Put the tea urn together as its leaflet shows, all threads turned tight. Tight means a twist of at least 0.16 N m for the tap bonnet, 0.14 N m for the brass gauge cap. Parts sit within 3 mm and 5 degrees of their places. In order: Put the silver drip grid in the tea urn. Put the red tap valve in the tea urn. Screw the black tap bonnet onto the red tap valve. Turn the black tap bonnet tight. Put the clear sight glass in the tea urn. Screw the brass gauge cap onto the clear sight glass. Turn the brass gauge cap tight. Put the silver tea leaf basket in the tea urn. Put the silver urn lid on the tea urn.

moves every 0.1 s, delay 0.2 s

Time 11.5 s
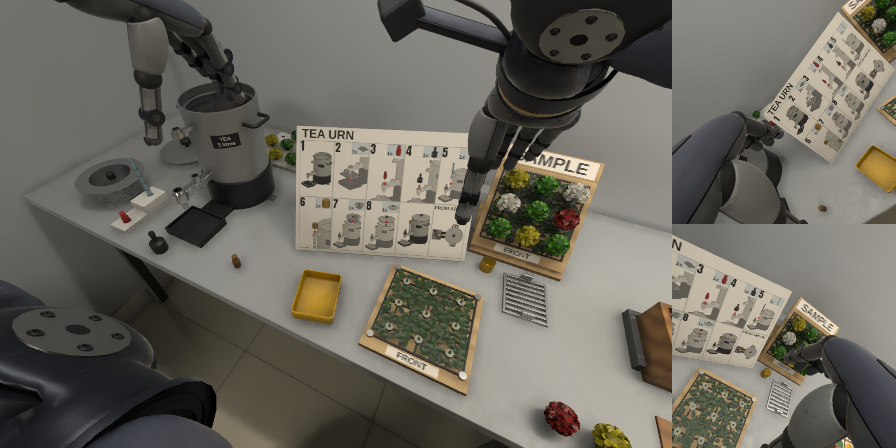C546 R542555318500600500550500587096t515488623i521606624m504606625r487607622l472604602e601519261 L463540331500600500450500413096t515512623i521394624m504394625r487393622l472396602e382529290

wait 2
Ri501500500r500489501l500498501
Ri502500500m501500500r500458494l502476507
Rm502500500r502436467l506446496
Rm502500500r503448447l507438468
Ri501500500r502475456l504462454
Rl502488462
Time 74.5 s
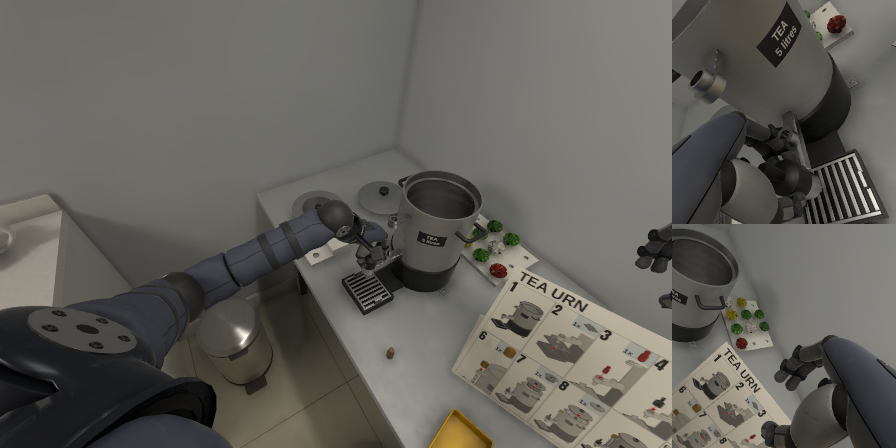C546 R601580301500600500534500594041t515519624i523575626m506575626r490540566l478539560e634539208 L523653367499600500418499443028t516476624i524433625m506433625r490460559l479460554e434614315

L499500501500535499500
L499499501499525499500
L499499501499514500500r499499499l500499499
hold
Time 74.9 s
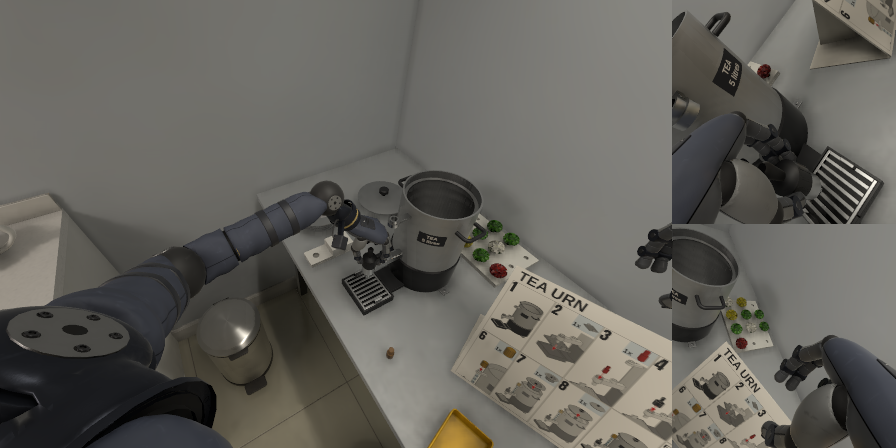C546 R601580301500600500534500594041t515519624i523575626m506574626r490540566l478539560e633539208 L523653367500600500400500497029t516476624i524433625m506433625r490459557l479459552e434607322

hold
L499499501500498500500t499490498i499506499m500505499r500499499
L499500501500495500500t500497500i500502500m500502500r501500500
L499500501500488500500t500501500i500499500m500499500
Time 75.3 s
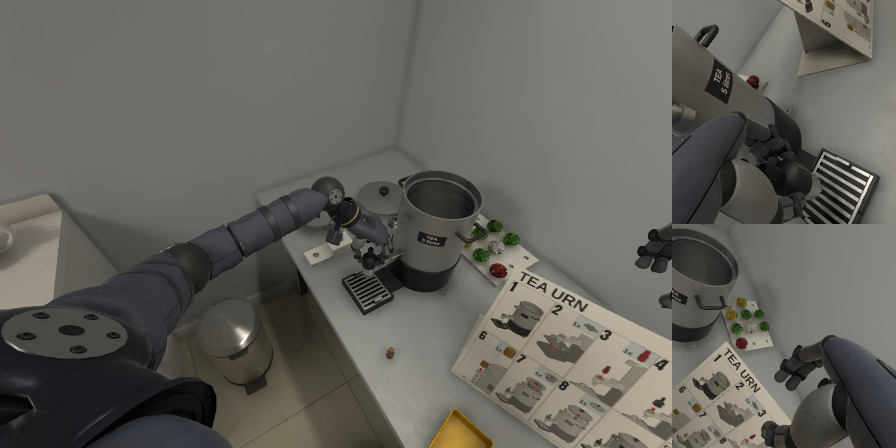C546 R601580301500600500534500594041t515519624i523575626m506575626r490540566l478539560e634539208 L523653367500600500400500505029t516476624i524433625m506433625r490458556l478459551e436606324

L499500501500480500500t500502500i500498500m500498500r500501501
L499500501500469501500t500502500i500498500
L500500500500459501500
L500500499501456500500t501500500
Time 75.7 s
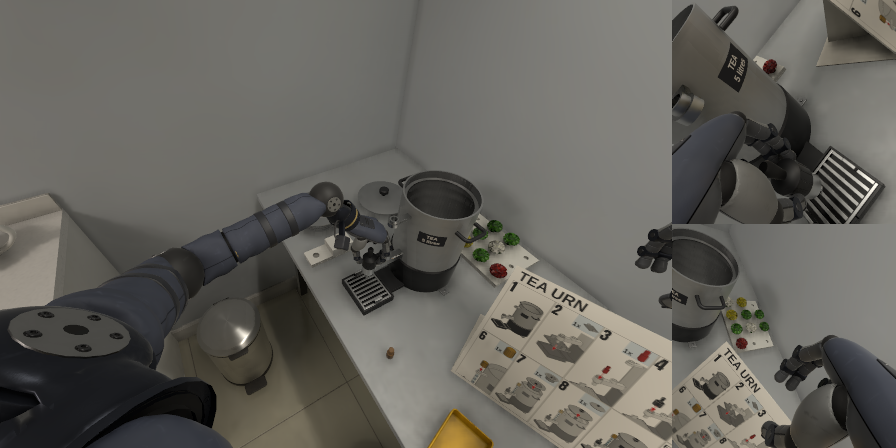C546 R601580301500600500534500594041t515519624i523575626m506575626r490540566l478539560e634539208 L523653367500600500401500487032t516478624i524430626m506431625r491458557l478458551e434607322

L500500499501455500500
L501500499500455500500
L501500500500455500500
L501500500500455501500i500499500m500499500l500500501
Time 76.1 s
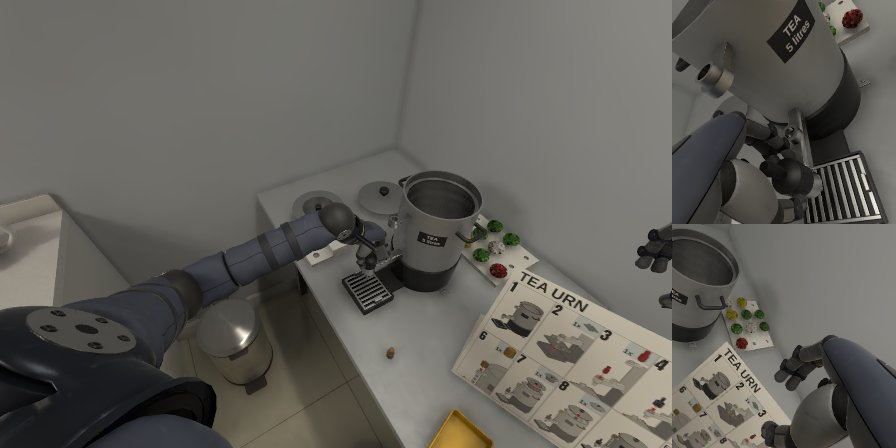C546 R601579301500600500534500594041t515519624i523575626m506575626r490540566l478539560e634539208 L523653367500600500436500424034t516479624i524429626m506430625r490459557l478458551e434613315

L501500499500455501500
L501500499500455501500t500499500
L501500499500456501500
L501500499500464501500
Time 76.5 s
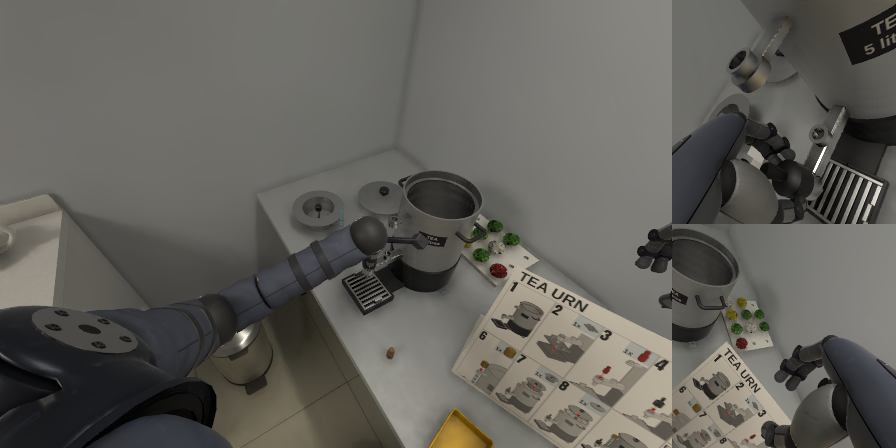C546 R601579301500600500534500594041t515519624i523575626m506575626r490540566l478539560e634539208 L523653367501600500499500400035t516479624i524429626m506429625r490459557l478458552e448622309

L501500499500475501500t500498499
L501500499500487501500
hold
hold
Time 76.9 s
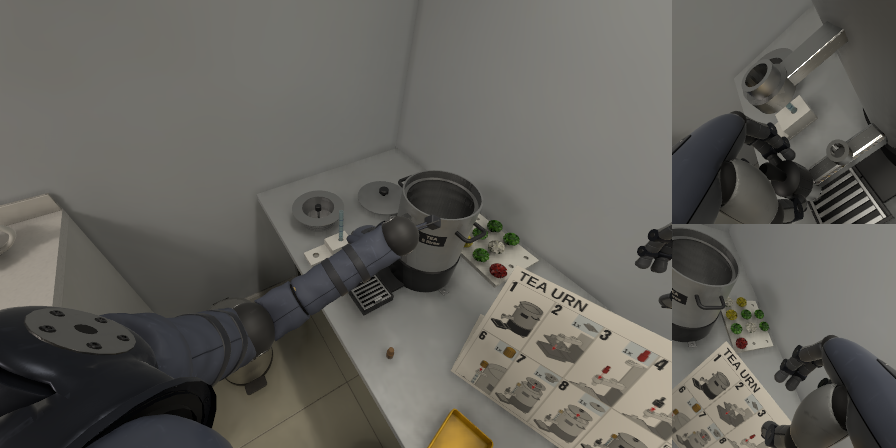C546 R601580301500600500534500594041t515519624i523575626m506575626r490540566l478539560e633539208 L523653367501600500545500411035t516479624i524428626m506429626r490459557l478458552e464624306

L500500500
Lt499502501i499506500m501505500r500501509l501502508
L500500500500501500500
L500500500500504500500i499506500m500505500l501502506
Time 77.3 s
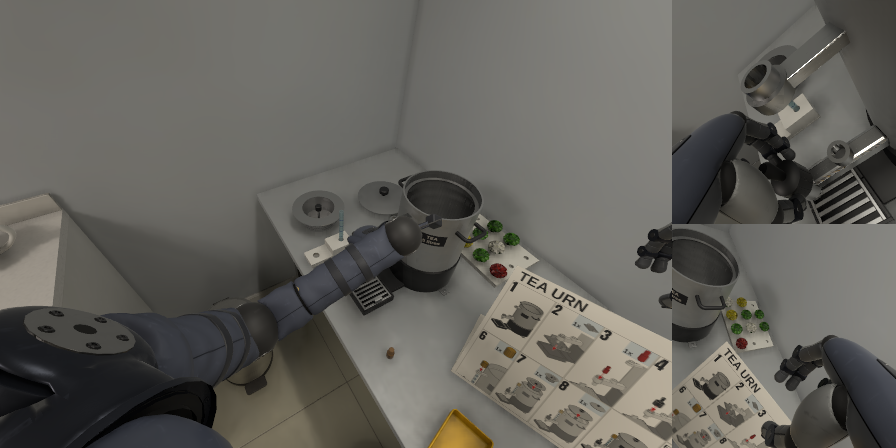C546 R601579301500600500534500594041t515519624i523575626m506575626r490540566l478539560e634539208 L523653367500600500546500411034t516478624i524429626m506429626r490459557l478459552e466624306

L500501500499512500500t500498500i500502499m500501499
L500501499499521500500t500492499i500504499m500503499r500500499l500500499
L500500499500531500500t501487498i499506498m500505498r500500497l500500497
L500500499500540500500t500486497i499508498m500507497l501500497e458495508
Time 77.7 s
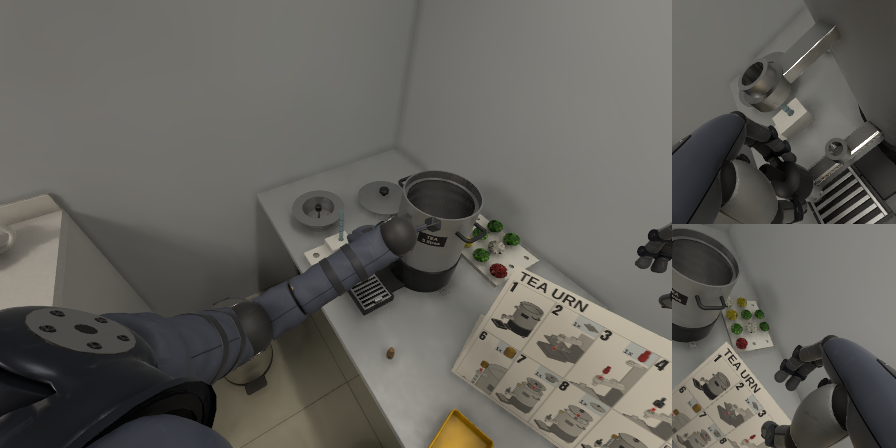C546 R601580301500600500534500594041t515519624i523575626m506574626r490540566l478539560e634539208 L523653367500600500534500406032t515480625i524433626m506433625r490460566l479461559e463624306

L500500500500544500500r500500497l501499497
L500500500499545499500t500486497i499510498m500509497r500500497l501499497
L500500499499545499500
L499500499500545499500r500500497l500500498
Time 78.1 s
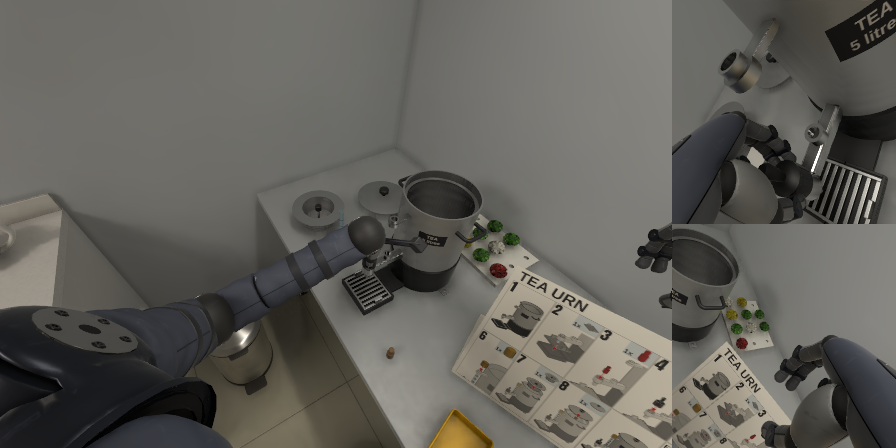C546 R601579301500600500534500594041t515519624i523575626m506575626r490540566l478539560e634539208 L523653367499600500474500403029t516477624i524433625m506433625r490460562l479460556e447622309

L499500499500545499500
L499500500499545500500r500499497l500500498
L499500500499545500500
L498500500499543499500
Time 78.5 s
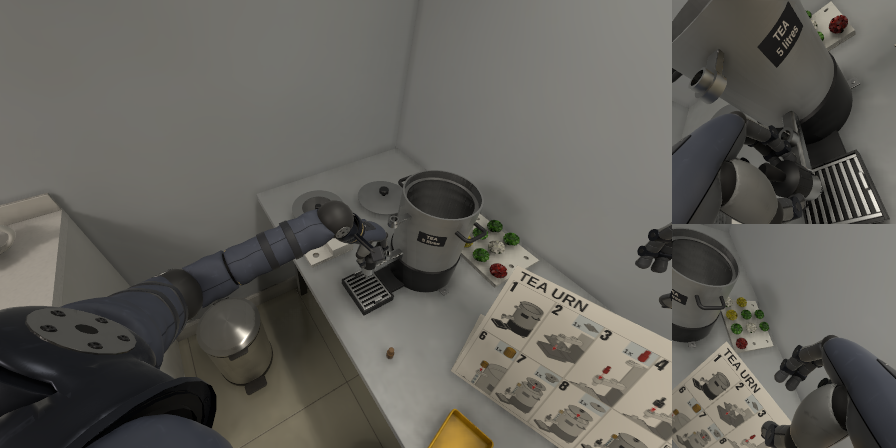C546 R601579301500600500534500594041t515519624i523575626m506574626r490540566l478539560e634539208 L523653367499600500418500443029t515477624i524434626m507433625r490460559l479460554e433613315

L498500500499535499500t501486497r499499498l500499499
L498500500500525500500
L498500500500514500500
hold
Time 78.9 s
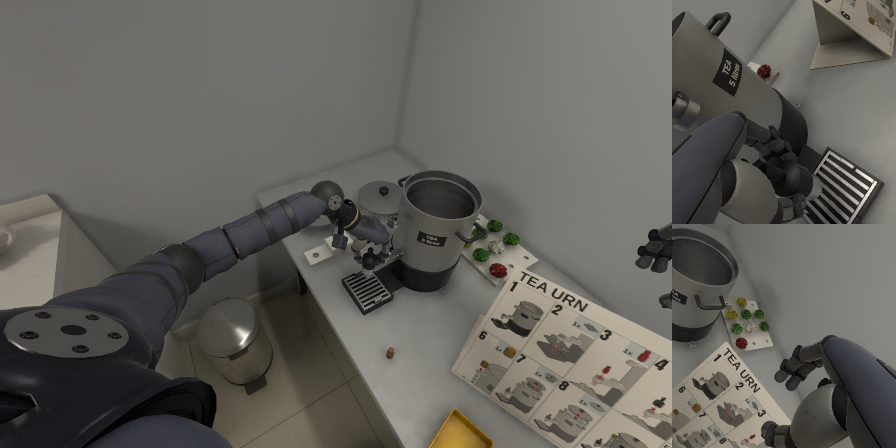C546 R601580301500600500534500594041t515519624i523575626m506575626r490540566l478539560e633539208 L523653367500600500400500497029t515477624i524434626m507434625r490459557l479459552e434606323

Lr500498499l500499499
hold
Lt501490498i499507498m499506498r500499500
L498500501499498501500t500496499i500502499m500502499r500501500l500501501
L498500501499495501500t500501500i500499500m500499500
